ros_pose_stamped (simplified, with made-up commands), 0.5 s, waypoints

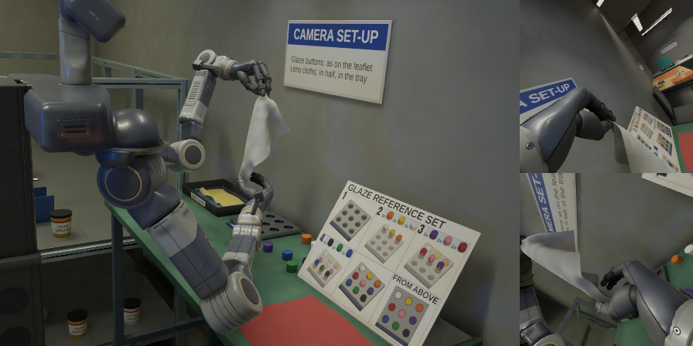R 510 102 245, -4 93 37, 100 4 0, 29, tips 15 25 125, 24 68 125, 6 69 125, -10 40 66, -22 39 59. L 552 109 489, 20 -70 -69, -30 63 -72, 0, tips 15 -41 123, 24 -47 125, 6 -45 125, -10 -43 56, -22 -41 51. Base. Camera -177 -1061 627, 51 82 -26, 85 -52 6
right_pose: {position: {x: 0.5103, y: 0.1017, z: 0.2452}, orientation: {x: -0.388, y: -0.403, z: -0.574, w: 0.598}}
right_gripper: {position: 0.0288}
right_thumb: {thumb_x: 0.0154, thumb_y: 0.0248, thumb_z: 0.1246}
right_index: {index_x: 0.0236, index_y: 0.0683, index_z: 0.1255}
right_middle: {middle_x: 0.0062, middle_y: 0.0689, middle_z: 0.1253}
right_ring: {ring_x: -0.0098, ring_y: 0.0400, ring_z: 0.0657}
right_little: {little_x: -0.0217, little_y: 0.0391, little_z: 0.0593}
left_pose: {position: {x: 0.5520, y: 0.1093, z: 0.4890}, orientation: {x: -0.178, y: 0.902, z: -0.392, w: 0.033}}
left_gripper: {position: 0.0000}
left_thumb: {thumb_x: 0.0150, thumb_y: -0.0414, thumb_z: 0.1230}
left_index: {index_x: 0.0244, index_y: -0.0469, index_z: 0.1246}
left_middle: {middle_x: 0.0060, middle_y: -0.0453, middle_z: 0.1248}
left_ring: {ring_x: -0.0101, ring_y: -0.0427, ring_z: 0.0557}
left_little: {little_x: -0.0219, little_y: -0.0415, little_z: 0.0510}
base: {forward: 0.0000, left: 0.0000, turn_left: 0.000}

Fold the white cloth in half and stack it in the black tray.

right_pose: {position: {x: 0.5105, y: 0.1025, z: 0.2458}, orientation: {x: -0.388, y: -0.403, z: -0.574, w: 0.598}}
right_gripper: {position: 0.0106}
right_thumb: {thumb_x: 0.0145, thumb_y: 0.0344, thumb_z: 0.1247}
right_index: {index_x: 0.0236, index_y: 0.0581, index_z: 0.1255}
right_middle: {middle_x: 0.0062, middle_y: 0.0592, middle_z: 0.1254}
right_ring: {ring_x: -0.0099, ring_y: 0.0401, ring_z: 0.0656}
right_little: {little_x: -0.0209, little_y: 0.0393, little_z: 0.0600}
left_pose: {position: {x: 0.5518, y: 0.1093, z: 0.4891}, orientation: {x: -0.178, y: 0.902, z: -0.393, w: 0.032}}
left_thumb: {thumb_x: 0.0217, thumb_y: -0.0805, thumb_z: 0.0984}
left_index: {index_x: 0.0152, index_y: -0.0259, index_z: 0.1129}
left_middle: {middle_x: 0.0031, middle_y: -0.0261, middle_z: 0.1110}
left_ring: {ring_x: -0.0106, ring_y: -0.0422, ring_z: 0.0560}
left_little: {little_x: -0.0215, little_y: -0.0414, little_z: 0.0512}
base: {forward: 0.0001, left: 0.0002, turn_left: 0.000}
